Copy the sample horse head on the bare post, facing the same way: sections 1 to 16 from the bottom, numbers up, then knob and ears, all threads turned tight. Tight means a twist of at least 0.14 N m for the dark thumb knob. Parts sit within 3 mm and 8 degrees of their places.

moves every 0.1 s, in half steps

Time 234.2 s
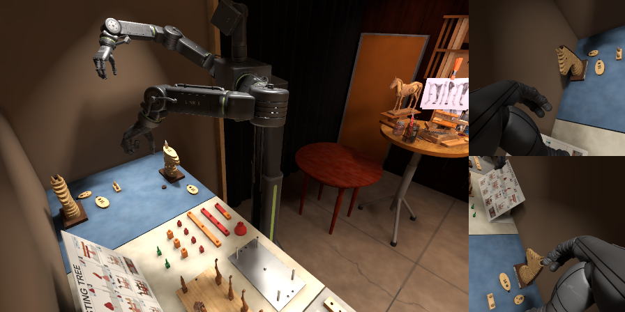C531 R359559532500600501468501405059t512503604i520575605m505575605r492534556l482532550e420529602 L425596421500600500600500495053t512493605i520428605m505428605r492467555l482467550e521555403

R416488503494612492500
R419494504493610494500
R430498504492596497500e495488459
R445498504493578499500e494496466
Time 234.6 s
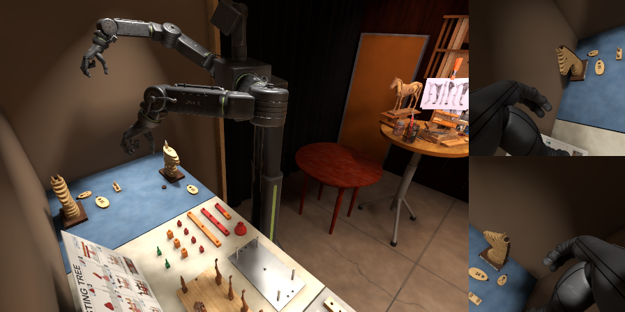C531 R346557532504600495421501438059t512503604i520575605m505575605r492534556l482532550e420526596 L425596421500600500600500495053t512493605i520428605m505428605r492467555l482467550e521554403

R467500503496550500500e492504475
R484500503
hold
R499500503501502502500
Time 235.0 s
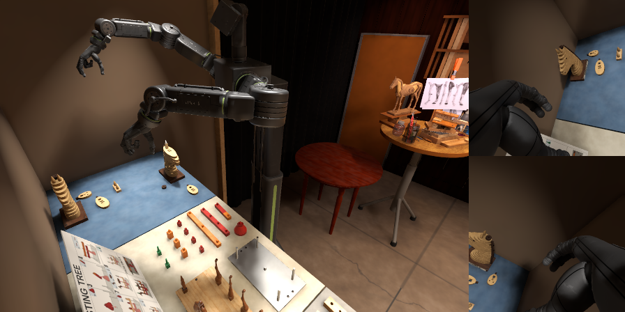C531 R343557532504600493412500452059t512503604i520575605m505575605r492534556l482532550e419526594 L425596421500600500600500495053t512493605i520428605m505428605r492467555l482467550e521555403

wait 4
R503500503 L503500501
hold
hold
hold
L503498501 B500500501
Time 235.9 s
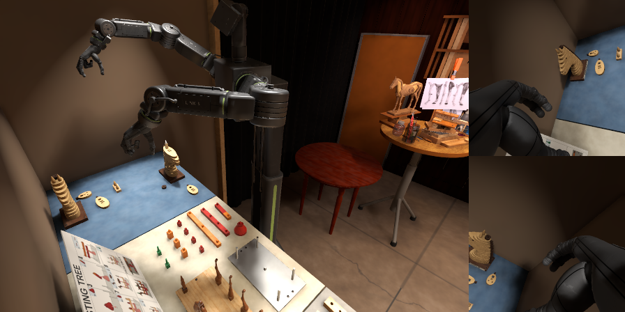C531 R343558532503600494412500452059t512503604i520575605m505575605r492534556l482532550e419526594 L425596421500600500600500495053t512493605i520428605m505428605r492467555l482467550e521555403

B503496509
B507490525
B512483542
B516477556
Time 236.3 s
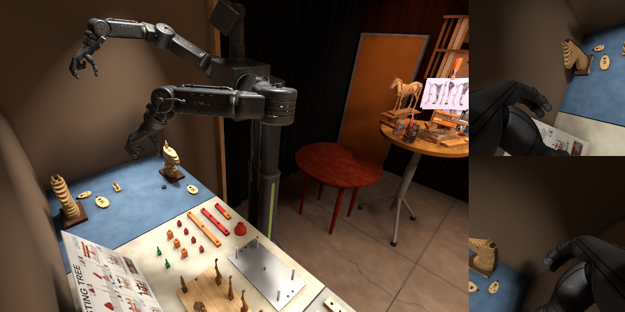C531 R340557520504600494417500445059t512503604i520575605m505575605r492534556l482532550e412526590 L431596417500600500600500503053t512493605i520428605m505428605r492467555l482467550e526555406

B520473565
B521472569
B520474567
B517477560
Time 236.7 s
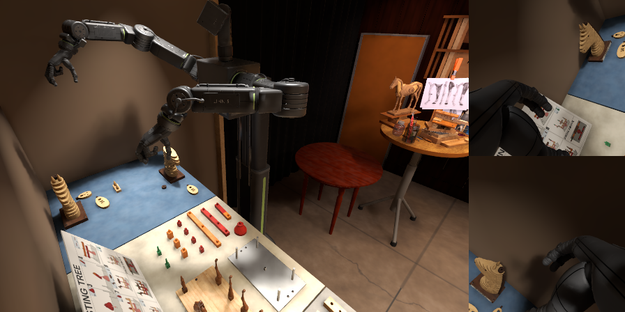C531 R332558494505600495429500430059t512503604i520575605m505575605r492534556l482532550e392526576 L441596410500600500597500522053t512493605i520428605m505428605r492467555l482467550e538555418

B514481547
L509498501 B509487531
hold
hold
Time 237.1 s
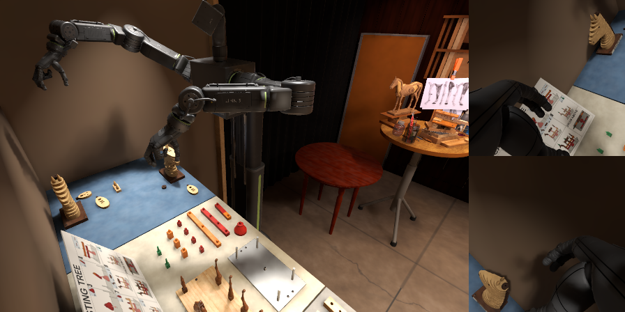C531 R332558483505600495434500425059t512503604i520575605m505575605r492534556l482532550e382526568 L447596408500600500596500530053t512493605i520428605m505428605r492467555l482467550e545555424

hold
hold
hold
hold
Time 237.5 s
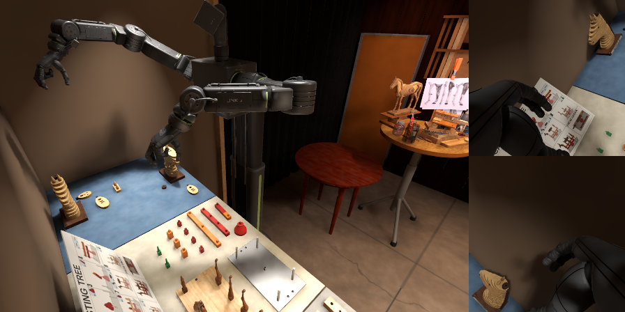C531 R333557483505600495434500425059t512503604i520575605m505575605r492534556l482532550e383526568 L448596407500600500596500529053t512493605i520428605m505428605r492467555l482467550e544555424

hold
hold
hold
hold
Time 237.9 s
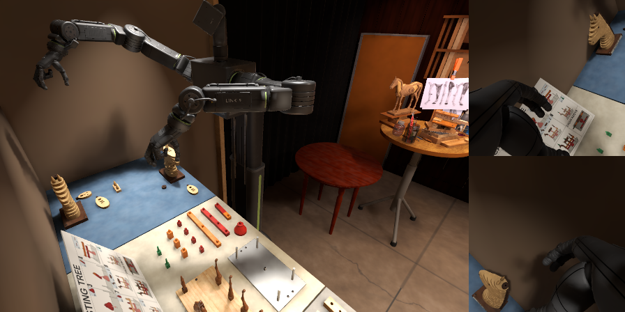C531 R332558484505600495434500425059t512503604i520575605m505575605r492534556l482532550e383526568 L447596408500600500596500529053t512493605i520428605m505428605r492467555l482467550e544555424

hold
hold
hold
R502502504 L501500502
